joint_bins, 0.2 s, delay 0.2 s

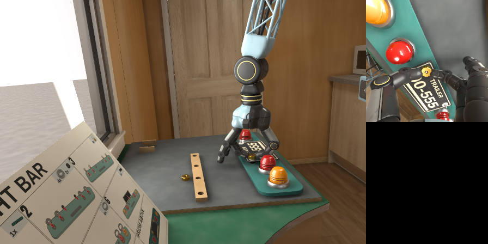R joints -21 35 -14 132 31 16 -7, 530 66 43, 1 0 -100, 97 -24 1, 16, tips 0 -22 157, 30 95 176, 0 17 159, -30 96 176. Torso joints 592. Base. Camera 549 848 381, 24 -94 -26, -97 -22 -9

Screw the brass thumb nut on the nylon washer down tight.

128 128 128 128 128 128 128 30 128 128 128 128 128 128 128 130 128 128 128 128 128 128 128 128
